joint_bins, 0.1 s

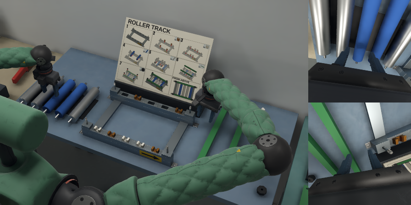R joints 116 54 -124 102 -74 72 50, 777 -351 85, -1 7 -100, 16 99 7, 48. L joints 97 69 -97 124 -88 88 -124, 623 345 87, 0 0 -100, 1 -100 0, 57. Torso joints 592. Base. Camera -390 -682 1322, 65 32 -69, 43 -90 -1

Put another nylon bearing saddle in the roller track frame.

127 126 128 124 130 128 139 111 128 128 128 128 128 128 128 132 128 128 128 128
